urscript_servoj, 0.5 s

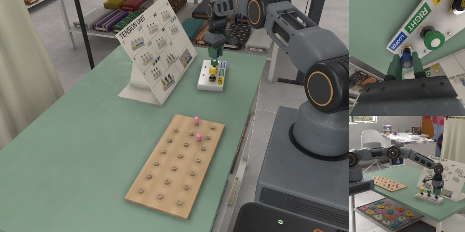R joints 48 72 42 0 65 157, 484 -467 77, 0 0 -100, 42 91 0, 27. Torso joints 496. Base. Camera 153 664 701, 33 -70 -63, -92 -40 -4
servoj([0.8340, 1.2611, 0.7369, 0.0020, 1.1403, 2.7358])
rq_move(183)
set_torso([0.496])
set_base([0.000, 0.000, 0.0000])

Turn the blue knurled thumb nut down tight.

servoj([0.8337, 1.2593, 0.7411, 0.0007, 1.1378, 2.8306])
rq_move(142)
